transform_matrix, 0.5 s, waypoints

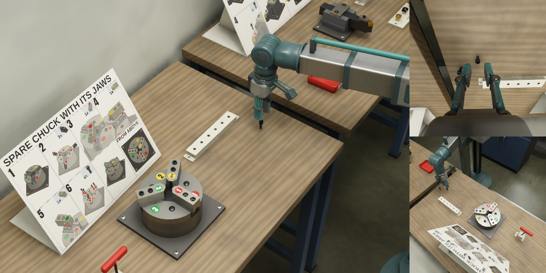R 185 -657 74, 0 0 -100, 100 0 0, 28. Base. Camera 1376 56 1390, -55 -43 -72, -61 79 -1
matrix: -0.004 1.000 0.001 0.185 1.000 0.004 0.002 -0.657 0.002 0.001 -1.000 0.074; gripper: 0.028
base: 0.000 0.000 0.000

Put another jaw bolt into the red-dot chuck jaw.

matrix: 0.114 0.994 0.002 0.185 0.994 -0.114 0.001 -0.657 0.001 0.002 -1.000 0.042
